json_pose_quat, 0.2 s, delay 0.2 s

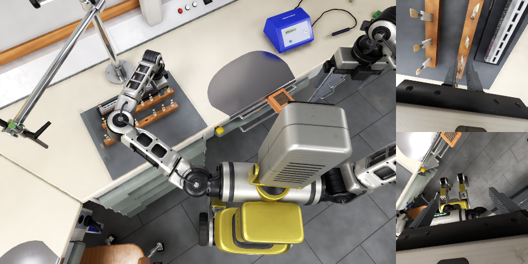R 295 -172 427, 0 0 -100, 0 -100 0, 110. L 484 402 70, 0 0 -100, 83 56 0, 20. Base. Camera -135 212 1033, 40 1 -92, 3 -100 0
{"right": {"position": [0.295, -0.172, 0.427], "rotation": [0.000, 1.000, 0.000, 0.000], "gripper": 0.110}, "left": {"position": [0.484, 0.402, 0.070], "rotation": [0.001, -0.470, -0.883, 0.001], "gripper": 0.020}, "base": [0.000, 0.000, 0.000]}

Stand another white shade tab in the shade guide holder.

{"left": {"position": [0.484, 0.402, 0.052], "rotation": [0.000, -0.470, -0.883, 0.000]}}
